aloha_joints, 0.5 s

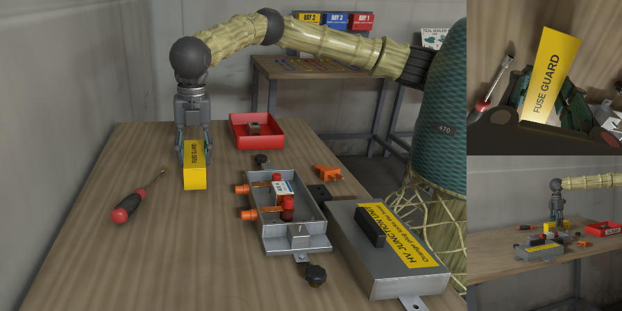R joints 106 33 74 80 -75 -86 -27, 878 -171 50, 0 0 -100, -95 32 0, 49. Torso joints 494. Base. Camera 1116 522 409, -40 -80 -44, -90 44 2
[1.849, 0.583, 1.298, 1.390, -1.317, -1.499, -0.476, 0.43, 0.494, 0.000, 0.000, 0.000]

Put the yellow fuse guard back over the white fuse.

[1.905, 0.562, 1.308, 1.397, -1.276, -1.543, -0.449, 0.34, 0.494, 0.000, 0.000, 0.000]
